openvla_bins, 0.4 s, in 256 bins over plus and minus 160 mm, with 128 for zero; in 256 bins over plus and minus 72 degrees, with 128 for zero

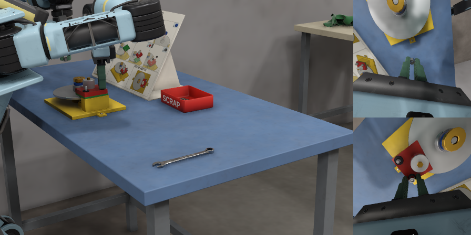R -227 -104 1773, 2 95 32, -21 -30 93, 22. L -371 -204 1945, 2 95 31, -100 1 2, 12. Base. Camera 533, -2 -95 -31

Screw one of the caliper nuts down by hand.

128 129 128 126 45 100 51 128 128 128 128 128 128 0 128 128 128
